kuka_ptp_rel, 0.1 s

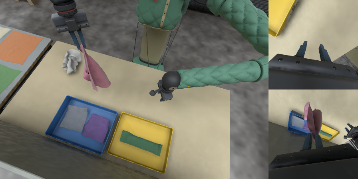R joints 102 57 -81 118 96 -89 21, 698 -233 440, 24 15 -96, -65 76 -4, 13. L joints 91 49 -102 117 85 -80 8, 681 182 144, 0 0 -100, -87 -49 0, 42. Torso joints 719. Base. Camera 988 84 847, -39 -9 -92, -31 95 4

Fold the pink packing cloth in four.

R: PTP_REL {A1 0.51, A2 -1.24, A3 -0.35, A4 0.69, A5 -0.02, A6 0.36, A7 3.12}
R: GRIP(6.6)
